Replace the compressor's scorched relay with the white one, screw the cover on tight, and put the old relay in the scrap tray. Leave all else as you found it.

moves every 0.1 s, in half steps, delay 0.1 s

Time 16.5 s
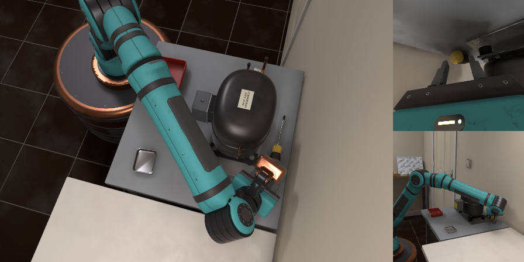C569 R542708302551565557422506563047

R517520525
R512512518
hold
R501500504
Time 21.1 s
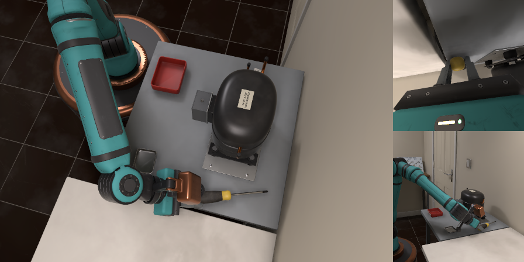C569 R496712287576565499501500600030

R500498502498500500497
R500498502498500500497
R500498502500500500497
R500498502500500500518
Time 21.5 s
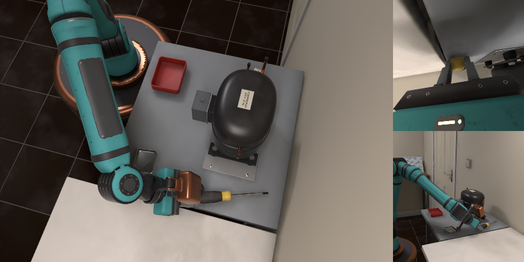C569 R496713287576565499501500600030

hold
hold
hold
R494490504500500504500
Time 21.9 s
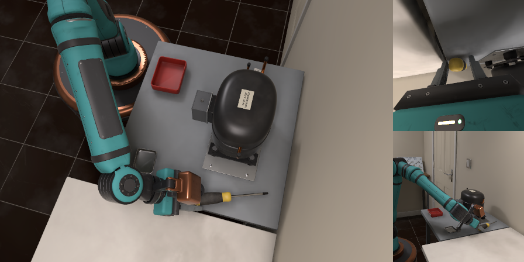C569 R496713287576565499501500600048

R482476502500498512500
R482468504501496532500
R494466504499492560500
R510470504499490584503
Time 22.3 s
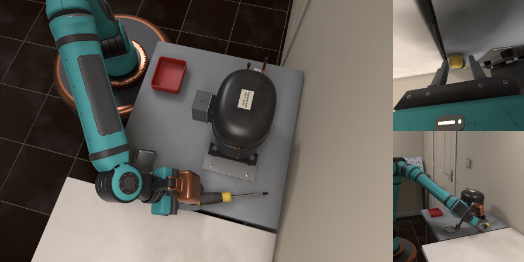C569 R493709288567575501499500600048

R520470500495488602500
R520468498496490606500
R518468497494490594500
R512472497494494572500
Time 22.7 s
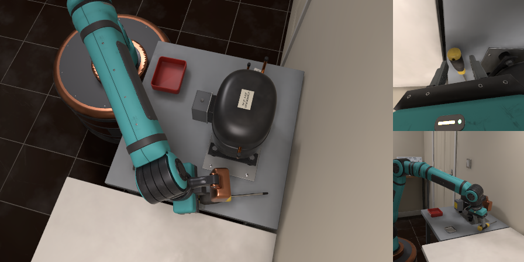C569 R496706288525597502493499600051

R506482498495496544500
R502488502
hold
hold
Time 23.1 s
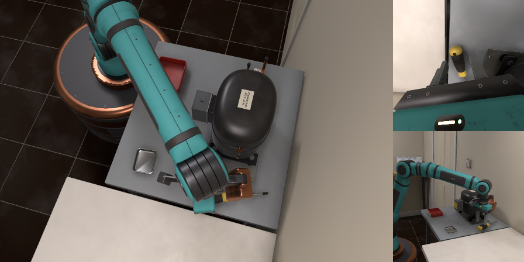C569 R497703287500600500491500600051

hold
R502520498500498500500
R502542496500496500500
R502562496
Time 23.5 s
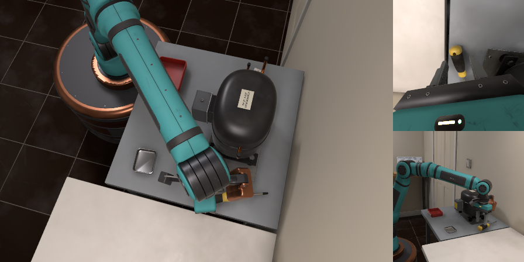C569 R498706287500600500490500600051

R500562498500496500500
R500542502
R500522502
hold
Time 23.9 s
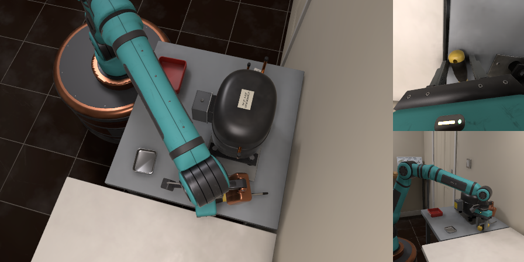C569 R498714286500600500489500599051

hold
hold
hold
R500496502500500500497
hold
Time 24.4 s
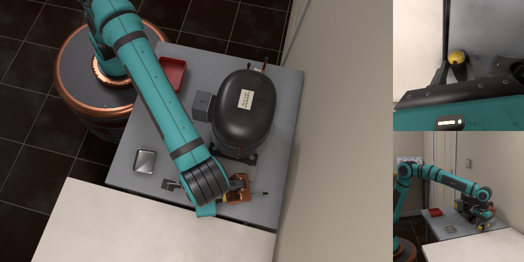C569 R498714286500600500489500599049

R500496502500500500497
hold
R500498504500500500497
hold
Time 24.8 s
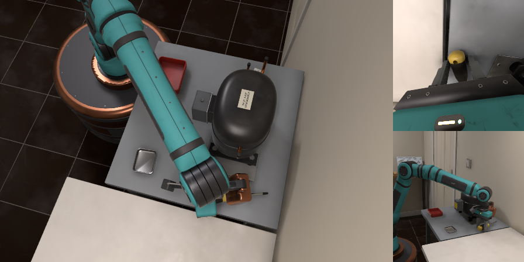C569 R498714286500600500489500599042

R500498504500500500497
hold
R500496502500500500497
hold
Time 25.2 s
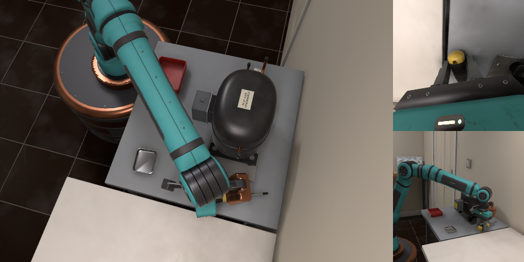C569 R498714286500600501489499599036

R500496502500500500497
hold
R498498502500500500497
hold
R498498502498500500497
R500496502498500500497
R500496502500500500497
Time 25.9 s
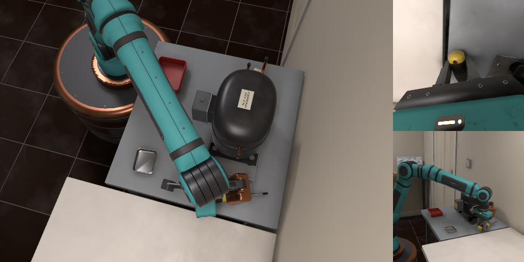C569 R498714286500600501488499599033

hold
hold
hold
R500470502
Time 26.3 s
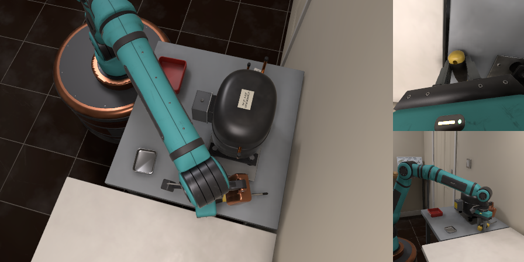C569 R498714286500600501488499599033

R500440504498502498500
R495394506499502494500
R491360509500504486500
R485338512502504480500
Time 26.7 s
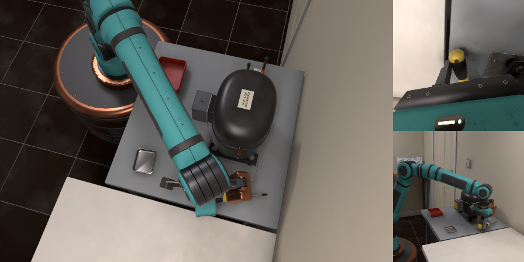C569 R498708286500600500489500599034

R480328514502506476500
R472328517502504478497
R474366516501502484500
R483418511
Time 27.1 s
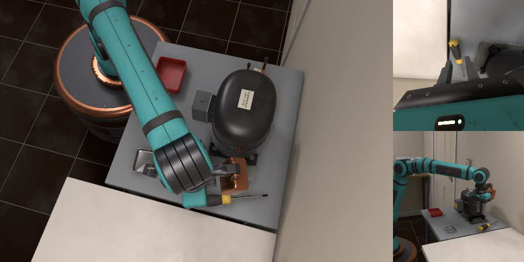C569 R494678288513599501492500600027

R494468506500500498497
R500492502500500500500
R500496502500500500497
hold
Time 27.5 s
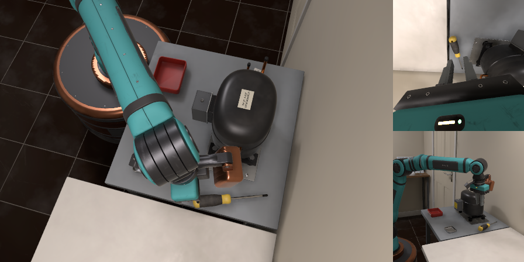C569 R493672289515599501492500600024

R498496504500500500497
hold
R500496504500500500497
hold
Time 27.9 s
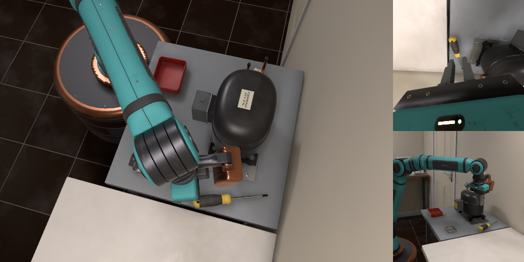C569 R493672289515599502492500600018

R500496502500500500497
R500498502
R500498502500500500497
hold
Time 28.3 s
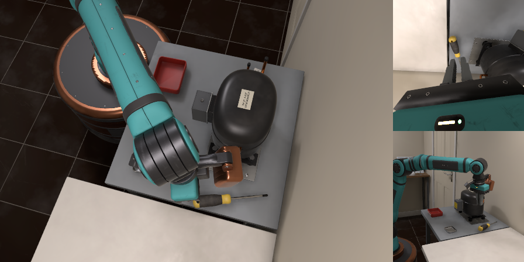C569 R493672289515599502492499600008

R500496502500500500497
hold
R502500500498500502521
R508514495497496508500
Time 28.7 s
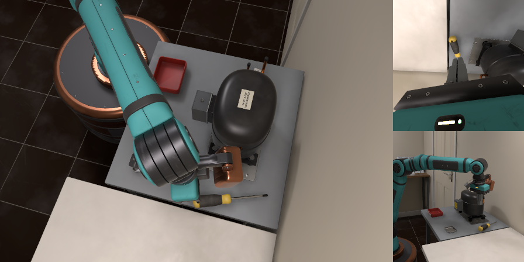C569 R493672289515599502492499600001

R515534489497494516536
R519566486498492520500
R520594484498494520511
R518616486498494516500
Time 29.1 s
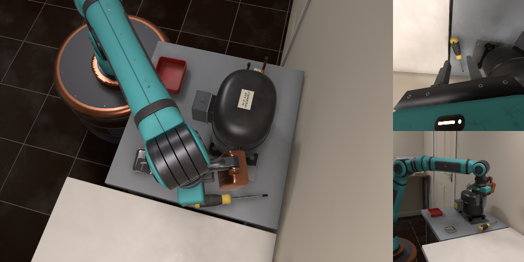C569 R495676287509600501489500599038

R513618489497496512500
R509602495497496508500
R504576501
R502542502
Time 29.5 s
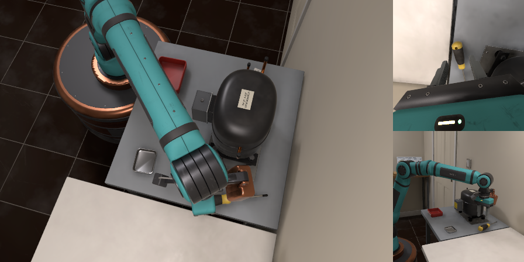C569 R497697285501600500486500599049

hold
R500504502500500500500
R500498502
hold
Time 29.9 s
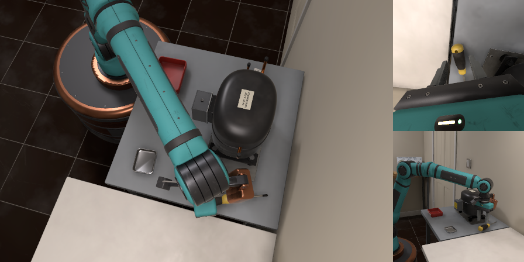C569 R498701285501600500486500599049

hold
R499508504500502500500
R499526504500506502500
R499546504
R500558502
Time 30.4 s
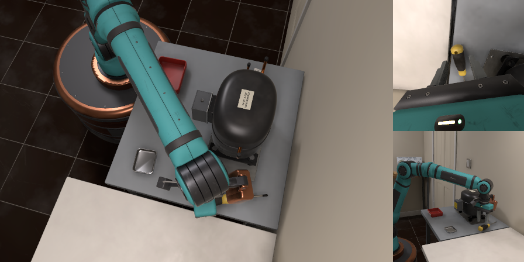C569 R497704285500600500488500599049

R500558502500502500500
R498552502500502500500
R498536502
R500520504
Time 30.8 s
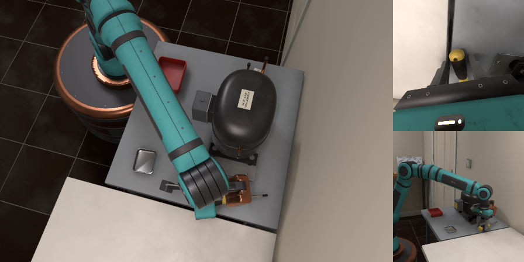C569 R497712285500600500489500599049

hold
hold
R500498502
hold
R500498502500500500460
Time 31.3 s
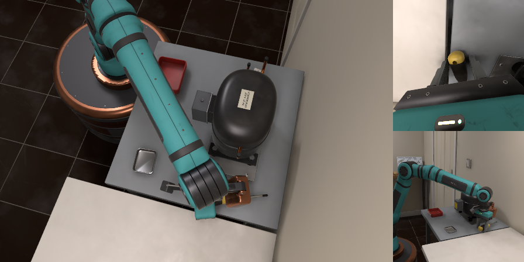C569 R497714285500600500489500599049

R500496502500500500460
R500496502500500500460
R500496502500500500490
R500496502500500500490
R500496502500500500490
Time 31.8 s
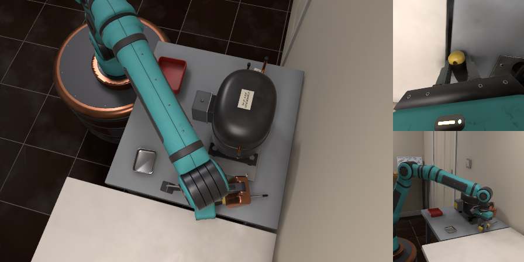C569 R497714285499600500489500599033

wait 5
R500472504
R500446504
R498414504
R494396503
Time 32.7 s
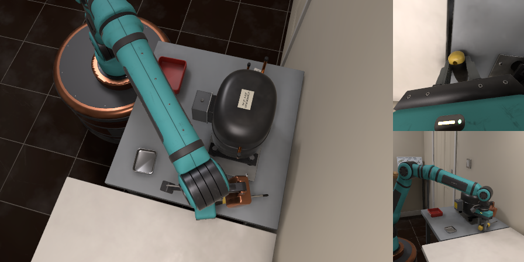C569 R497710285499600500489500599033

R481378508500498504500
R464362514499496506500
R450346519499494510500
R441338521499494510500
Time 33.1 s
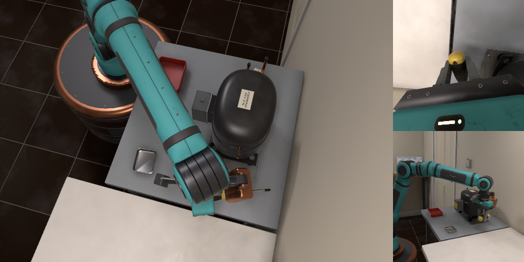C569 R494691286498600500488500599033

R439336521499492512500
R437336522498492514500
R430338524495490520500
R425342527494486527500
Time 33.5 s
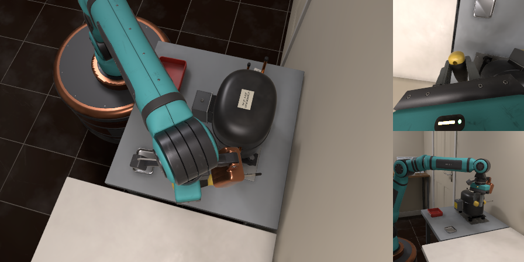C569 R486669288492600499484500599033

R414346530492478537500
R404350533487472548500
R390356535480462563500
R378362538471454577500
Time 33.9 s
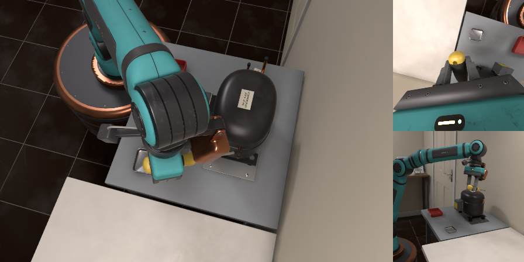C569 R471642293473596491472501596033

R372376538459446588500
R370390539448442593500
R380418537437440592500
R393444536431438585500
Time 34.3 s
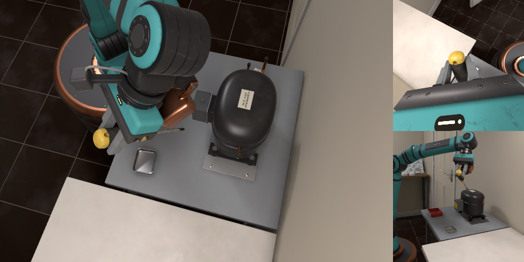C569 R454625298443575466449501586033

R415492533431440576500
R442550529433446564500
R469606523446454548500
R496646514462466533500
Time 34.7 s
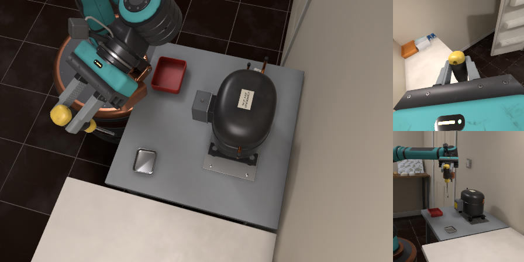C569 R438620302437527427425502566033

R513664507477478520500
R522670504485486510500
R521664503490490507500
R515654502492492505500
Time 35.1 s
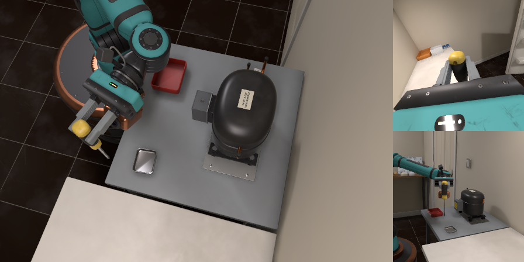C569 R439647304447502415415501553033

R509630504
R508600505
R503564505
R501532506
